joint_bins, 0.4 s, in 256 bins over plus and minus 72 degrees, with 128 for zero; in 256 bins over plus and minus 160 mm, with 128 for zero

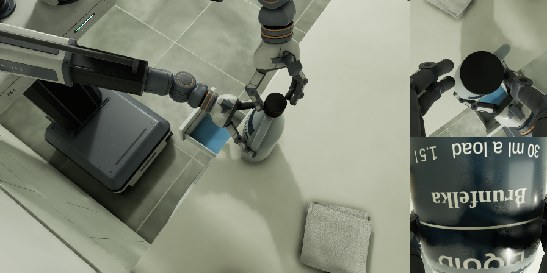R joints -31 73 154 -102 -21 17, 753 158 1000, 96 17 -20, -18 98 -1, 126, tips 0 -72 146, 12 73 146, -12 73 146. L joints 7 104 211 21 -83 47, 753 166 1163, 39 -31 -87, -61 -79 1, 58, tips 0 38 145, 12 -37 147, -12 -37 147. Torso joints 711. Camera 806 -176 1777, -20 28 -94, 81 59 0

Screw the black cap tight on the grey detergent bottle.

128 128 128 128 128 128 228 128 128 128 128 128 128 128 128 128 116 129 108 94 139 197 117 128 128 128 128 128 128 128 128 128 128
